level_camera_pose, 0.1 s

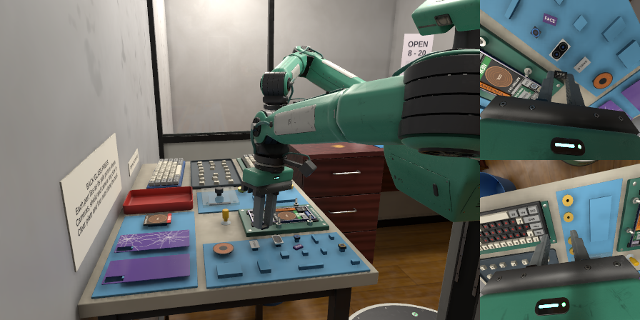R 104 260 993, 0 100 0, 15 0 -99, 36. L 47 330 668, -11 99 -5, -76 -11 -64, 21. Base. Camera 377, 0 27 96, 100 1 0
R526565498500600500515500401036 L512583417489599495424489436021 B500500500

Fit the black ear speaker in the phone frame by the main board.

L510583425486599494455489411019
